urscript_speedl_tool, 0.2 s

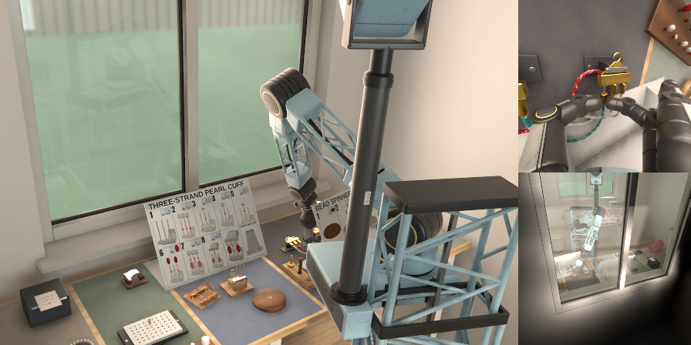R 295 1012 1698, 39 88 27, 72 -47 51, 3, tips 0 -15 158, 30 103 173, 0 11 160, -30 95 176. Camera 1054, 2 40 92, 100 -4 0

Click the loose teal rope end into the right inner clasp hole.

speedl(in_tool([0.025, 0.000, 0.000, 0.00, 0.00, 0.00]), a=5)
rq_move(255)
set_thumb([0.000, 0.000, 0.000])
set_index([0.000, 0.000, 0.000])
set_middle([0.000, 0.000, 0.000])
set_ring([0.000, 0.000, 0.000])
